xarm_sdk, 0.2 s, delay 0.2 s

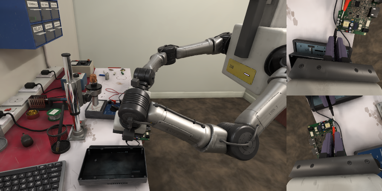R 627 180 64, 30 69 -66, 95 -26 16, 7. L 654 289 56, 9 -44 -89, -98 9 -14, 7. Base. Camera 671 746 438, -13 -88 -45, -99 12 5
right.set_servo_cartesian([626.8, 180.1, 63.7, 166.7, -47.0, 84.6])
right.set_gripper_position(61)
left.set_servo_cartesian([653.8, 288.5, 55.8, -170.8, -25.2, -99.5])
left.set_gripper_position(62)
base.move(0.0, 0.0, 0.0)

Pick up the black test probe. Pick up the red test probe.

right.set_servo_cartesian([628.6, 168.8, 76.2, 153.1, -38.7, 103.2])
right.set_gripper_position(0)
left.set_servo_cartesian([650.6, 287.9, 61.3, -160.2, -20.6, -116.7])
left.set_gripper_position(0)
